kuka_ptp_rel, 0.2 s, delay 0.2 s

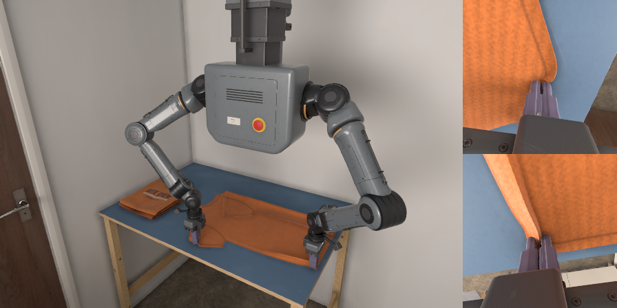R joints -36 38 -35 109 -8 -58 -34, 89 -223 15, 0 0 -100, 100 -1 0, 6. L joints -43 53 -51 108 13 -43 -31, -43 280 15, -1 0 -100, -100 0 1, 2. Torso joints 636. Base. Camera -930 -501 892, 78 51 -37, 54 -84 -1

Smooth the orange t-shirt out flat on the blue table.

R: PTP_REL {A1 0.09, A2 -0.07, A3 -0.05, A4 -0.13, A5 0.02, A6 0.03, A7 -0.03}
R: GRIP(7.3)
L: PTP_REL {A1 -0.11, A2 0.25, A3 0.06, A4 0.34, A5 0.01, A6 -0.13, A7 0.08}
L: GRIP(0.0)
